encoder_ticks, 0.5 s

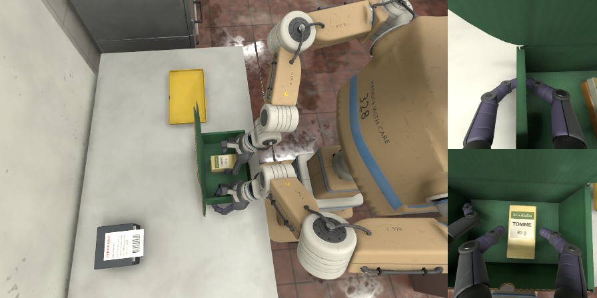R joints 99 -10 -115 80 -65 -16 -90, 476 -23 59, 47 1 -88, 2 -100 0, 60, tips 0 -39 146, 0 38 147. L joints 93 2 -125 89 -55 -40 -91, 523 113 23, 68 3 -73, 3 -100 -1, 4, tips 0 12 144, 0 -9 146. Torso joints 551. Base. Camera 510 262 867, -3 -38 -93, -100 7 1
3173,1937,737,2963,1308,1866,1026,60,0,-39,146,0,38,147,3104,2072,627,3064,1424,1588,1008,4,0,12,144,0,-9,146,551,0,0,2048

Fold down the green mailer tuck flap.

3270,2053,880,3112,1218,1915,1245,37,0,-27,146,0,23,147,3103,2072,626,3064,1427,1586,1006,0,0,1,139,0,8,138,551,0,0,2048
